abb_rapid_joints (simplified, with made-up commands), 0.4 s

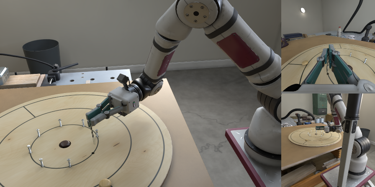R joints -2 39 -34 126 118 96 27, 852 -13 152, 75 66 -7, 66 -75 -1, 3. Torso joints 360. Camera 791 643 605, -10 -86 -50, -99 12 -1
MoveAbsJ [-2.4,39.5,-33.7,125.9,117.7,96.3,27.1], v10, fine, tool0;
g_MoveTo 3.5;
Set_torso [360.1];

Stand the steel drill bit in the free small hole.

MoveAbsJ [-0.7,43.7,-30.8,125.0,119.9,100.9,23.5], v50, fine, tool0;
g_MoveTo 0.3;
